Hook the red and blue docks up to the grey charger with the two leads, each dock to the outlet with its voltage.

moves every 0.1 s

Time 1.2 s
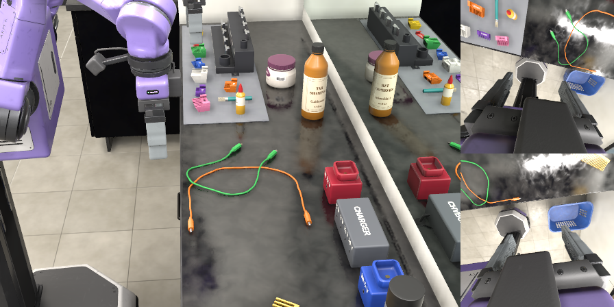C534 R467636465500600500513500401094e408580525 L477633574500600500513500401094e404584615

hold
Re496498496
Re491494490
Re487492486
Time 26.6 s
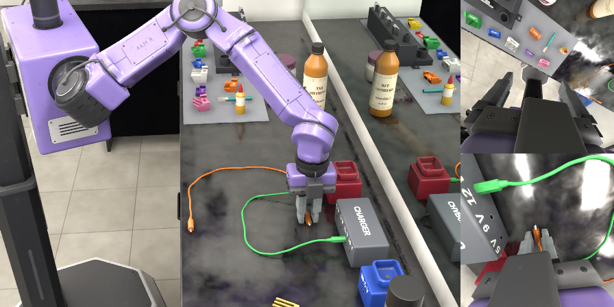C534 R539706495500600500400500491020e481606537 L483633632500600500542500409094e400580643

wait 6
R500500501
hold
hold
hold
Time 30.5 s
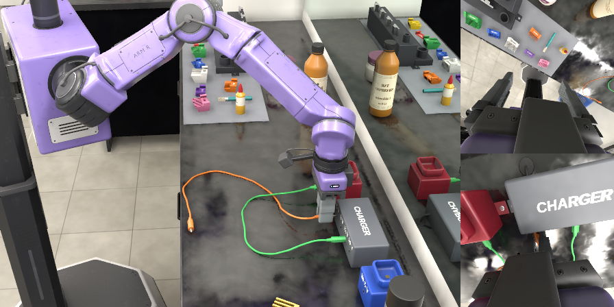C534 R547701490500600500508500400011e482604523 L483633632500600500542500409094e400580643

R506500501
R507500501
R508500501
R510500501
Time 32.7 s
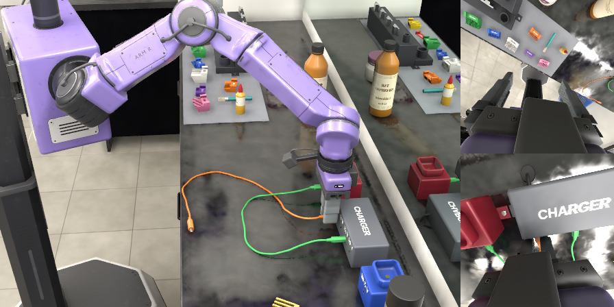C534 R549701490500600500508500400027e483605522 L484633632500600500542500409094e400580643

hold
R499499500500500500500
R498497500
R496491500
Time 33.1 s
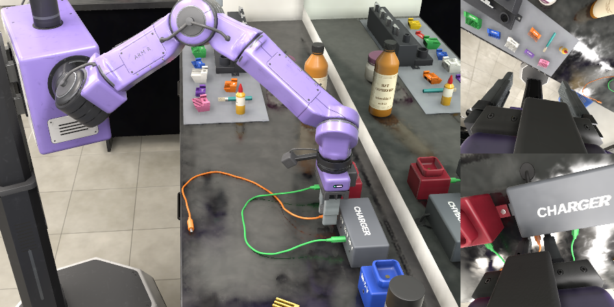C534 R548700490500600500508500400027e482604522 L484633632500600500542500409094e400580643

R489482500500503500513
R478472499499508500500
R463472499499518500500
R446479499499531500500e469470526
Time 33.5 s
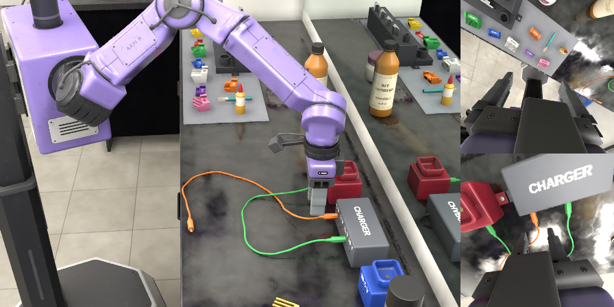C534 R539692489500600499494499400040e477597524 L483633632500600500542500409094e400580643

R434489500499542501500
R428494500499549501500
R426497500499551501500
R425497500499551502500
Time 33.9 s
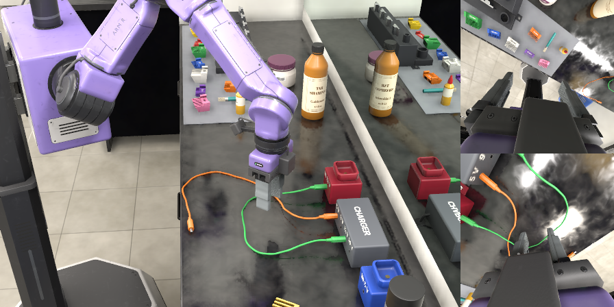C534 R514689490500600498440498420040e464588535 L483633632500600500542500409094e400580643

R425498500499551502500e470491533
R425498500499551502500e472495532
R429503501499546502500e477498527 L500500500
R436509501500538502500e483499518
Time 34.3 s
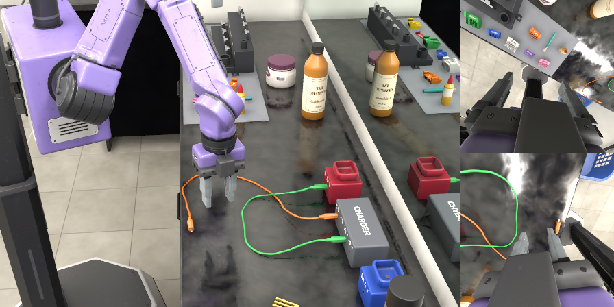C534 R488689490497600498406497467040e454585546 L483633632500600500542500409094e400580643

R449514501500527502500
R466515500500515502500
R482512500
R492507500
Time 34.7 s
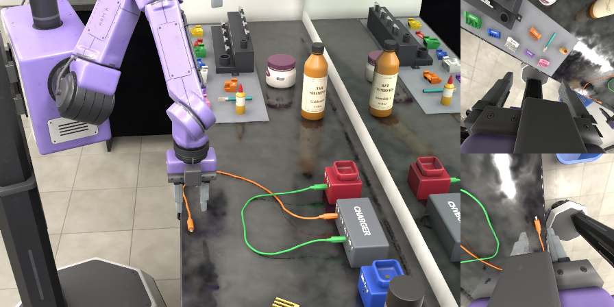C534 R477694490496600499401496485040e452585548 L483633632500600500542500409094e400580642

hold
R499500500500500500500
hold
hold
R500506500500500500482
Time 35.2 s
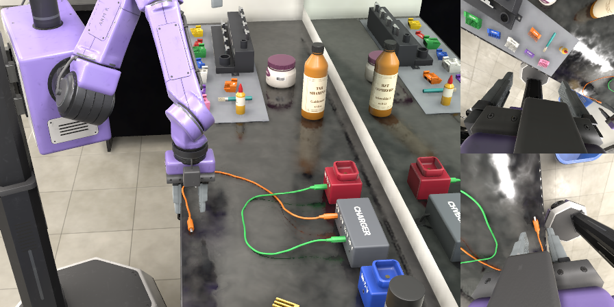C534 R476694490495600499401495485040e452585548 L483633632500600500542500409094e400580643

R500513500
R500520500
R500524500
R500522500
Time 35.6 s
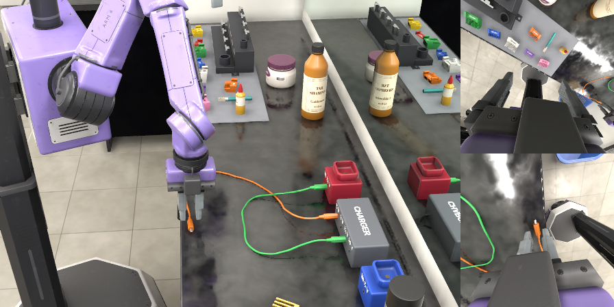C534 R477700490495600499401495485022e456586544 L483633632500600500542500409094e400580643

R499518500
R499510500
hold
hold
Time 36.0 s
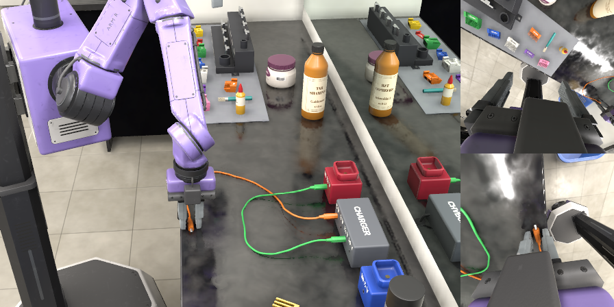C534 R476705490495600499401495485022e459586541 L483633632500600500542500409094e400580643

hold
R500500500500500500478
hold
hold
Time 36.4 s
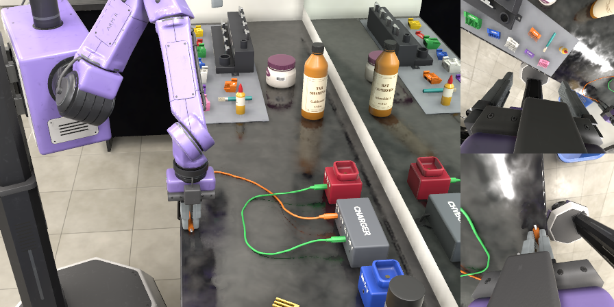C534 R476705490495600499401495485011e459586541 L483633632500600500542500409094e400580643

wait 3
R502493499
R504486497500499500500
R512475491500495500500
R520470483500490501500e497500505
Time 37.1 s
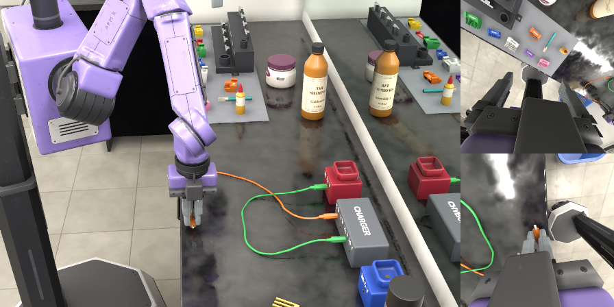C534 R478701489495600499402495483011e457586542 L483633632500600500542500409094e400580642

R534476471499480502500e512503490
R546487460499470503500e526508474
R554498453499463503500e533511461
R557503450498460502500e533515458
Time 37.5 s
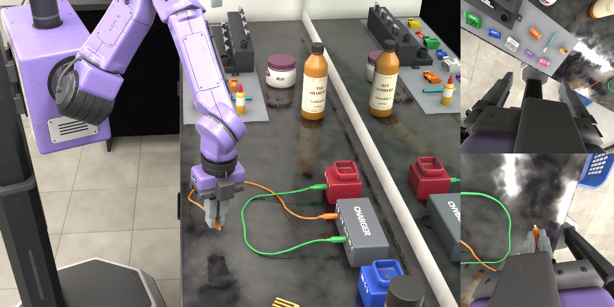C534 R492695476493600497412492453011e464588535 L483633632500600500542500409094e400580643

R557504450497459501500
R557503451497458501500
R558503451497458501500
R559503451497459501500
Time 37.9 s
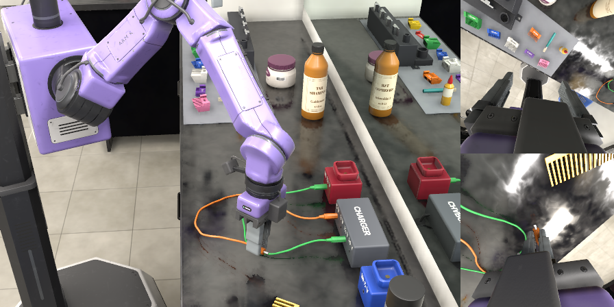C534 R513696458493599491446488416011e474595519 L483633632500600500542500409094e400580643

R559504451496459500500
R558504452496461500500e517533458
R552504460497466499500e515534463
R547504471498474499500
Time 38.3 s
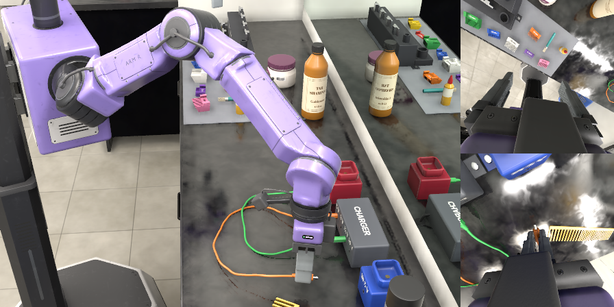C534 R533697442497599485491485402011e481606503 L483633632500600500542500409094e400580643

R540506482498483498500
R536507491498490499500
R529507497499495499500
R522506500
